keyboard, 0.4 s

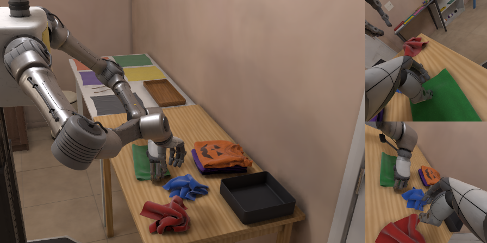R -20 794 1258, 1 100 0, 52 0 85, 34, tips 14 25 134, 25 75 136, 6 76 135, -11 76 132. L -84 951 1438, -1 100 3, -24 -3 97, 29, tips 15 -30 134, 25 -75 135, 7 -74 135, -11 -72 131. Base. Camera 1747, 2 44 90, 100 -4 0

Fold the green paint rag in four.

R> x1 L> a1 w3 x27 thumb 2 -12 -3 index 0 8 -1 middle 0 6 -1 ring 0 3 0
